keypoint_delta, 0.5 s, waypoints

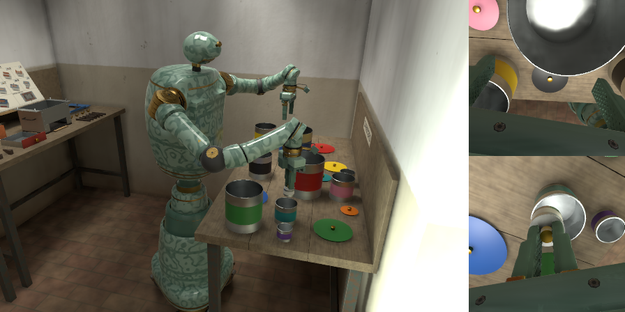R 210 572 1073, 1 100 -1, 39 -1 -92, 13. L 282 470 1649, 1 100 0, -41 1 -91, 110. Base. Camera 1537, 0 39 92, 100 -1 0

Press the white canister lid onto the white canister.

R475514392505501488496501513 L500500500 B500500500
